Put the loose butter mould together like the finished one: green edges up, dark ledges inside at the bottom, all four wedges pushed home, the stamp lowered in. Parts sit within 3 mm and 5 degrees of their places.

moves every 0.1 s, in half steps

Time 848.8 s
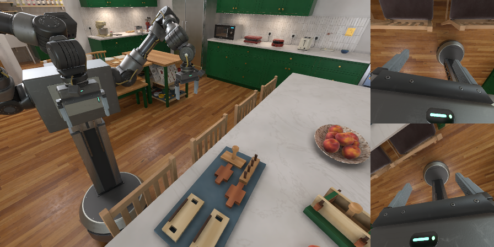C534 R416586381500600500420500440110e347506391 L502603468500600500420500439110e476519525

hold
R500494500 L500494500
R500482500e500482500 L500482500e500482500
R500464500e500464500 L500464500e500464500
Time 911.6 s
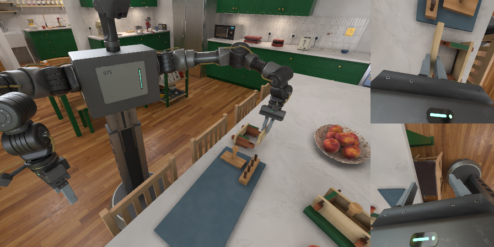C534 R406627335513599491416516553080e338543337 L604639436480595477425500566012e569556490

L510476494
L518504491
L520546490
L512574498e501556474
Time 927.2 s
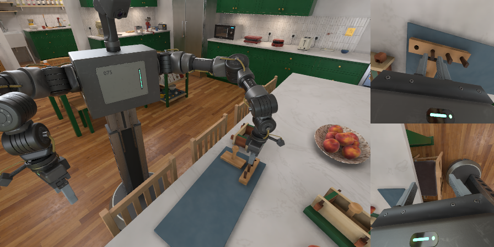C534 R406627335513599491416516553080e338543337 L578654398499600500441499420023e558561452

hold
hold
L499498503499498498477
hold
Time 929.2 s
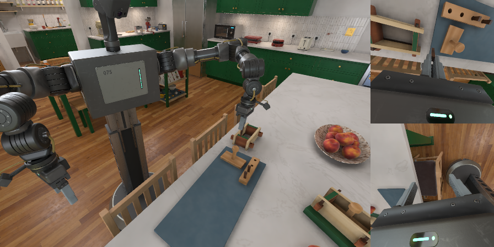C534 R406627335513599492416516553080e338543337 L570631436493599489438487423007e568551500

L480504609494502507500
L483520601492504507500
L493544571492504507500
L504560537
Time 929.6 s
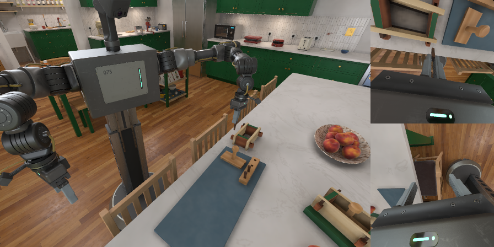C534 R406627336514599491416516553080e338543337 L567637453488598484437480425007e566558522

L509558507499502503500
L510544494
L504524494
hold
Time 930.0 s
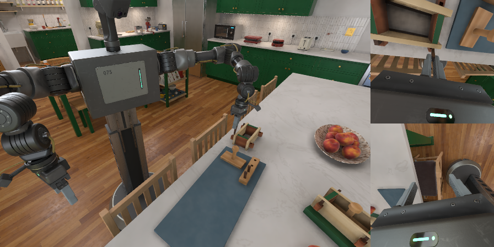C534 R406627335513599491416516553080e338543337 L569645452487598484436480426007e566561522

hold
hold
hold
L503506497
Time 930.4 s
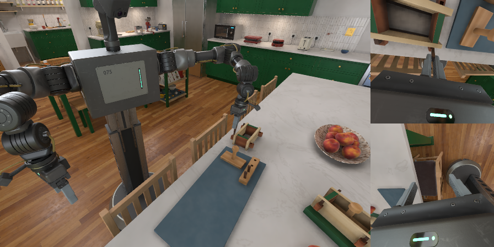C534 R406627335513599491416516553080e339543337 L569645453487598484436479426007e566561522

L504510494
L503510497498498501500
L502506499
L501504504
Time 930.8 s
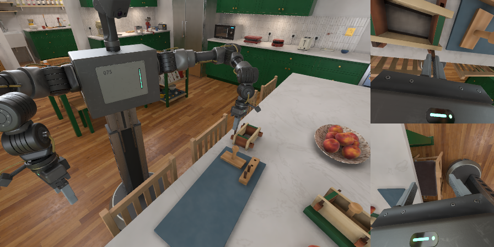C534 R406627335513599491416516553080e339543337 L570646452487598483437479425007e566561521

L501502504
L501502504502500499500
L503502501506500498500
L499502498512500491500
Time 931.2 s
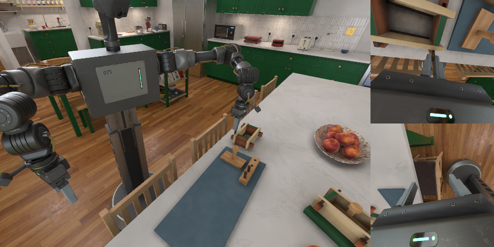C534 R406627335513599491416516553080e339543337 L570647453488598485437481425007e567561521

L496504495517500487500
L493506492520500484500e509478441
L492508490521500483500
L495504493514500486500
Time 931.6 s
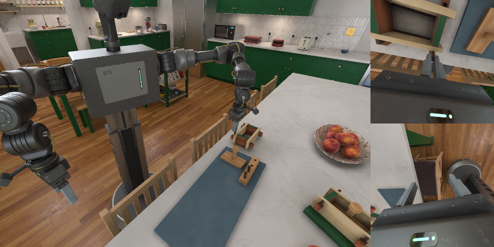C534 R406627335513599491416516553080e338543337 L569648451498600497436496423007e568558511

hold
hold
hold
hold
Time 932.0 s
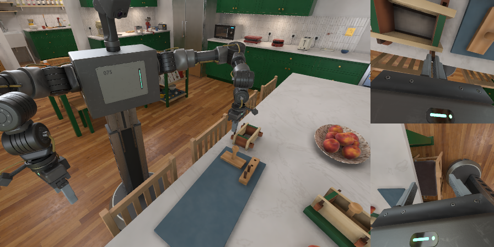C534 R406627336513599491416516553080e339543337 L569648451501600499436500423007e569557508

L499514498
L501528497
L502534499
L502528499
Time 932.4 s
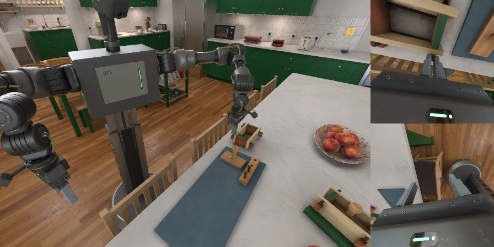C534 R406627335513599491416516553080e338543337 L569653451501600499436500423007e569559507

L500522500
L500516500
L500508500
L500504500500500500516
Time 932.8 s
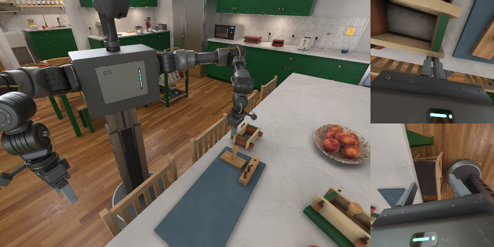C534 R406627335514599491416516553080e338543337 L569656451501600499436500423007e569561506

hold
hold
hold
hold
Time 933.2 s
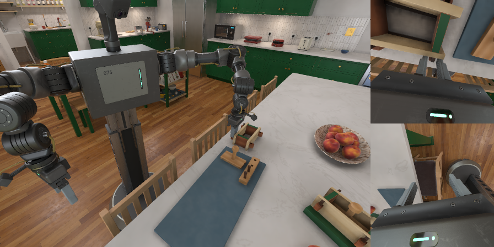C534 R406627335513599491416516553080e338543337 L569656451501600499436500423023e569561506

hold
hold
L500484500
L500466500
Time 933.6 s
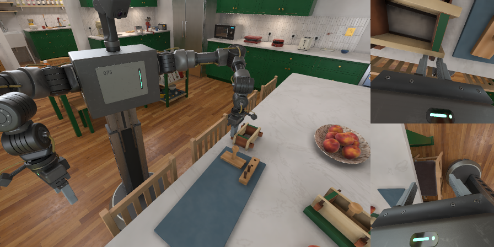C534 R406627335513599491416516553080e338543337 L569654451501600499436500423023e569561507

L500442496
L500428489
L500420468
L501422442e496442444
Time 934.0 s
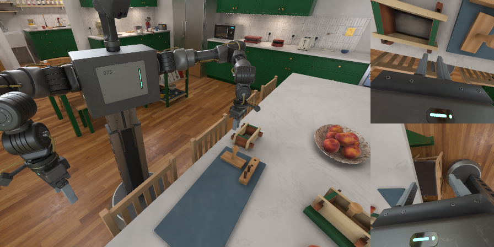C534 R406627336513599491416516553080e339543337 L569642448501600499436499423023e568555507

L504436415503498501500e494434417
L504454398e490448397
L503474390e488472391
L504486387500498500500e483484389
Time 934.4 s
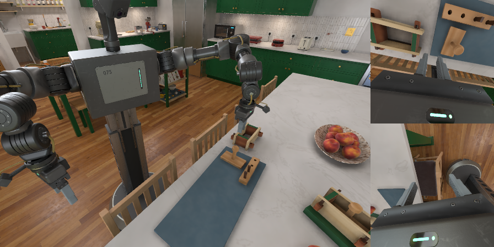C534 R406627335513599491416516553080e339543337 L570632427500600500437500423023e567545488

L504500387e478494386
L505510389
L503522390500498500500
L504530393
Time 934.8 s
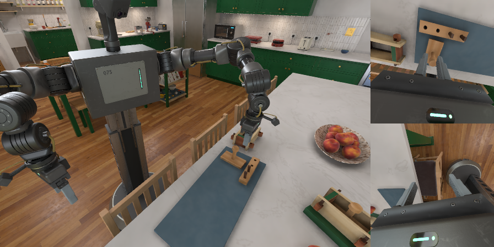C534 R406627335513599491416516553080e339543337 L570634404499600500438500422023e561546465

L504542404
L505550423
L503552452499498498500
L503544475
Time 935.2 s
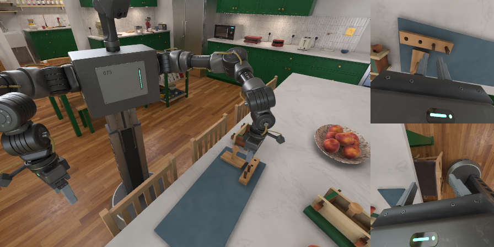C534 R406627335513599491416516553080e339543337 L571644390500600501439500421023e554554447

L502526495
hold
hold
hold
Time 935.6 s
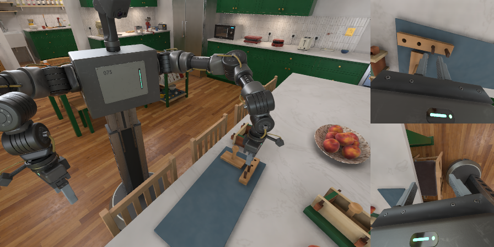C534 R406627335513599491416516553080e339543337 L571646390500600500439500421023e553556445

hold
L501518497
L502536499500498500500
L500546500
L500540500
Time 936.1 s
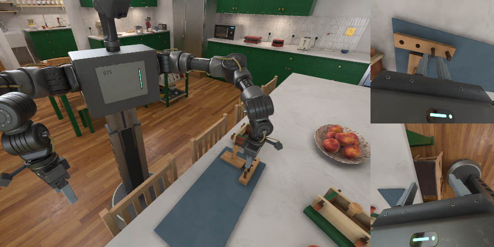C534 R406627335513599491416516553080e338543337 L571651390500600500439500420023e553560444

L500526500
hold
hold
L498500501500500500477
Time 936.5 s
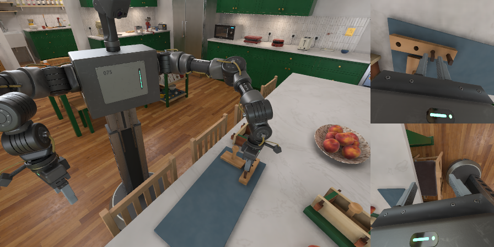C534 R406627335513599491416516553080e338543337 L571655390500600500439500420023e553562444

L500500500
hold
hold
hold
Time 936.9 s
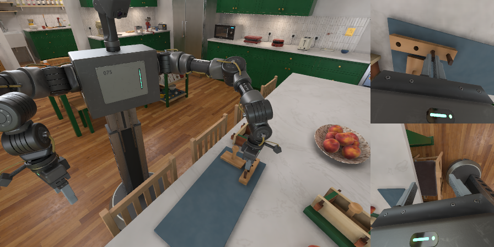C534 R406627335513599491416516553080e338543337 L571655390500600500439500420007e553562444

hold
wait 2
L500482500
L501466502500502500500
L501454504498514501500
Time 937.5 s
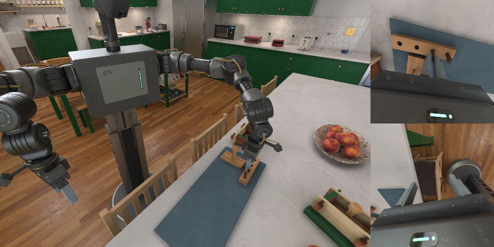C534 R406627335513599491416516553080e338543337 L571653389500600500439500421007e553560444

L503456507498530501500
L511462517498548501500
L519468527497562503500e512460532
L528472539497568503500e518466542
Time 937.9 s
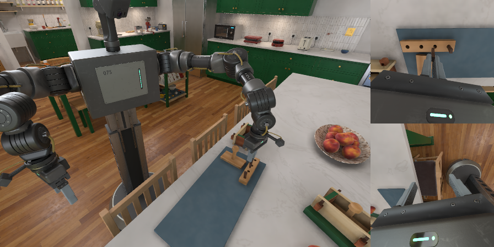C534 R406627335513599491416516553080e338543337 L573644392499600499418498442007e555553449

L531476546496570501500e524480551
L535480551494568500500
L538480554494568500500
L539482556494568500500e522488556
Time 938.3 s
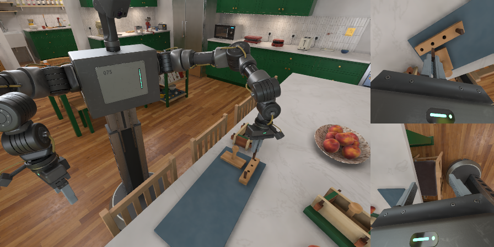C534 R406627335513599491416516553080e338543337 L580639402497600496401496487007e560549460

L539484558496570500500e519492555
L539486558496570500500e519502555
L542486559493570498500e516496554
L543488561493568498500e515498556
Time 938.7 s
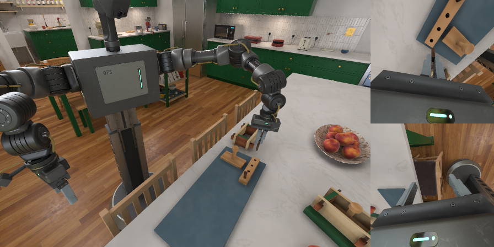C534 R406627335513599491416516553080e338543337 L587637412495600494404497529007e564548471

L541490563493568498500e512496553
L541492563492570497500e510498550
L541492563492570497500e509502546
L541492563492570497500e507502547
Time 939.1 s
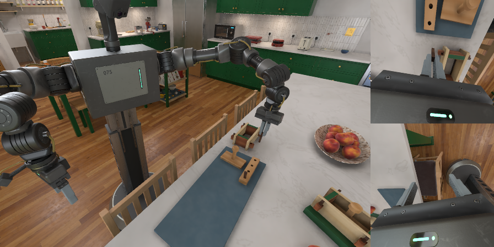C534 R406627335513599491416516553080e338543337 L596634426493599491433502574007e566548481

L541494563492568495500e507504540
L541496561490570495500e506506538
L540498560490570495500e505510530
L538502560492570495500e504510526
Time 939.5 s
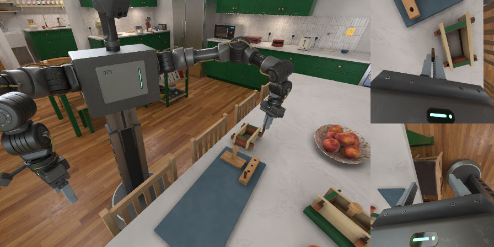C534 R406627335513599491416516553080e338543337 L604634437491599489469508595007e568549489

L537504558491568493500
L534504555489568494500
L531506552489568494500e503510518
L526512550488570492500e504520516
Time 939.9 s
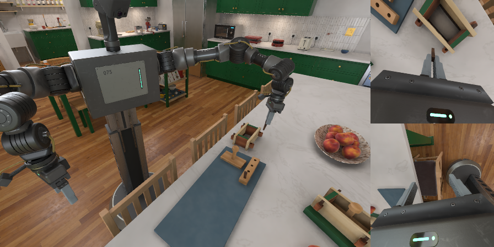C534 R406627335513599491416516553080e338543337 L612634450488598486522516596007e568551493

L521518543488568492500e504526511
L512524532489558494500e503520514
L502530521492546495500e503516518
L492536514495528498500e504522522
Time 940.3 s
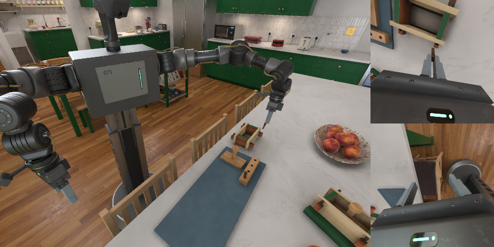C534 R406627335513599491416516553080e339543337 L615639457487598484559521578007e569555496

L489538511e503526520
L494526507e505524513
L499510503e502508506
L500500500500500500500e500498500
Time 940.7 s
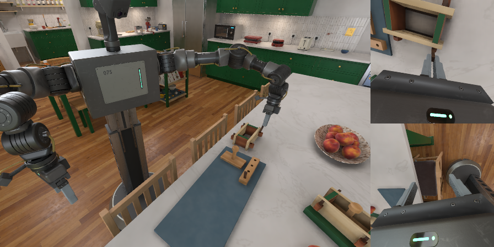C534 R406627335513599491416516553080e338543337 L613644459486598484563521575007e569559498

Le501500502
hold
hold
hold
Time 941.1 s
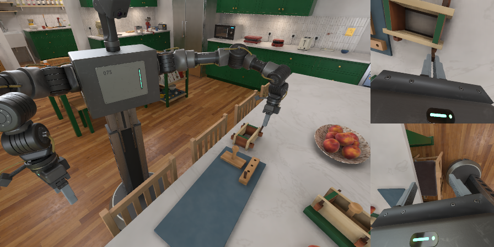C534 R406627335513599491416516553080e338543337 L613644458486598484563521575007e569559498

L499506503
L497512503
L497512503
L499508503
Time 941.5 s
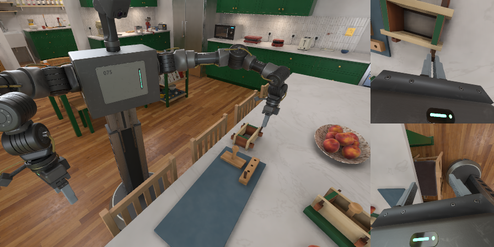C534 R406627335513599491416516553080e338543337 L613646459486598484563521575007e569560499

L501504502
L503502503
L503502503501500497500
L503502501505500496500
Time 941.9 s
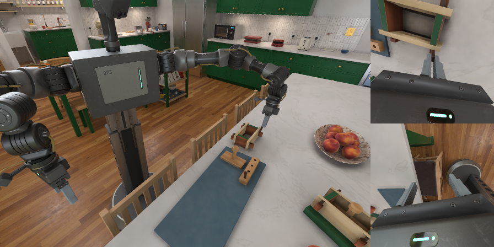C534 R406627335513599491416516553080e338543337 L613647459486598484563521575007e569560499

L499502498510500492500
L496504495516500485500
L493506492521500481500
L493506492521500483500
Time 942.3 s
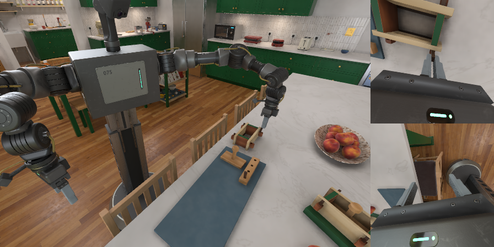C534 R406627335513599491416516553080e338543337 L613648459494599492564511576007e569559499

L493504494515500488500
hold
L500500500500500500500
hold
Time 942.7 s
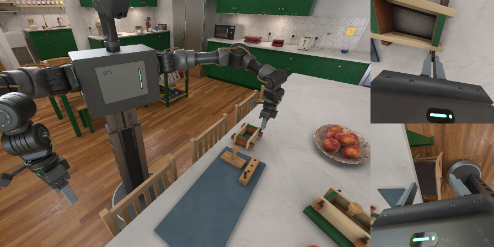C534 R406627335513599491416516553080e339543337 L612648458500600500564500576007e569558498

hold
hold
hold
hold
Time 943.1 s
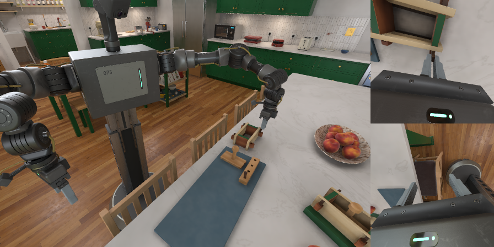C534 R406627335513599491416516553080e339543337 L612648458500600500565500576007e569558497

L497500499
hold
hold
L500500500
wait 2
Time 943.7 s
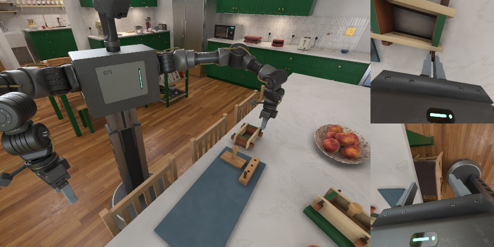C534 R406627335513599491416516553080e338543337 L612648458500600500565500576007e569558497

L498516501
L498530501500498500500
L498534501
L498528501
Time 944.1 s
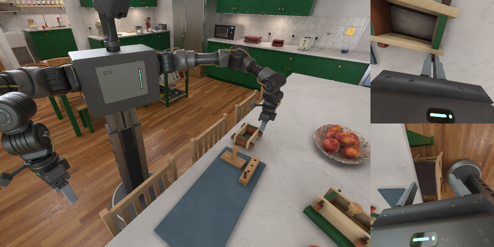C534 R406627335513599491416516553080e338543337 L611653458500600500564500577007e569561497

L498520501
L498514501e501516502
L498508501
L500506500500500500516
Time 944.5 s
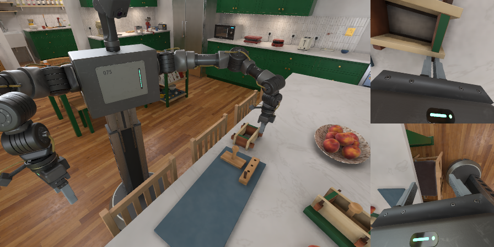C534 R406627335514599491416516553080e339543337 L611656458500600500564500577007e570563497

hold
hold
hold
hold
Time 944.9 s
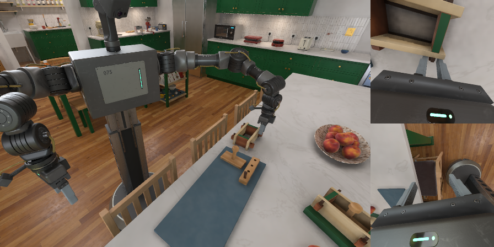C534 R406627335513599491416516553080e339543337 L612657458500600500564500577023e570564497

L498498501
hold
hold
hold
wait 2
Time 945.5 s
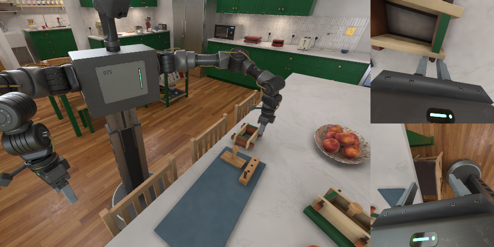C534 R406627335513599491416516553080e339543337 L611656458500600500564500577023e570563497

hold
L501500502
hold
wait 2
L500480500
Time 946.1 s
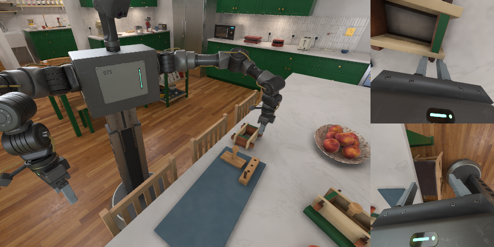C534 R406627335513599491416516553080e339543337 L612656458500600500564500577023e570564497

L497462499500498500500
L496454495500484500500
L493458492500468500500
L488466479500450500500
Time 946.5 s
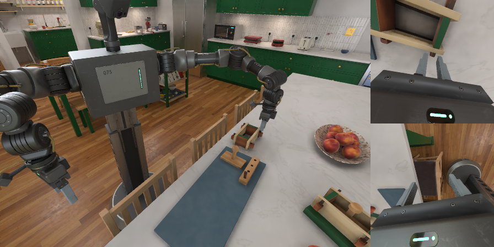C534 R406627335513599491416516553080e339543337 L611649457500600500555500583023e569560498

L480474465500436500500
L471480451501430502500e499490475
L466482445501430502500e498482467
L460484436500430500500
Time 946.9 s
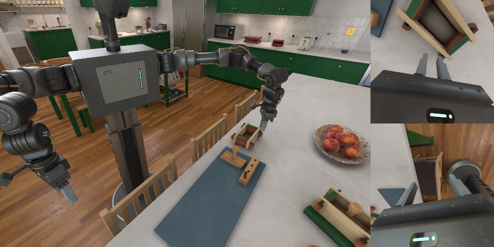C534 R406627336513599491416516553080e339543337 L607645450500600500519500598023e569558494

L460488436500430500500e496486463
L459490432500428500500e495488455
L459492432500428500500e493484449
L456494431500430500500e493494449
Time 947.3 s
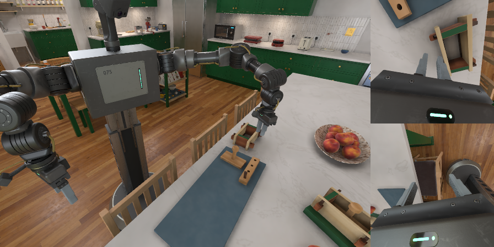C534 R406627335513599491416516553080e339543337 L599642437500600500470500595023e568555486

L456496429500430500500e491492448
L455496427499428503500e489494442
L455496427498428501500e487494445
L456498429500430500500e485496444
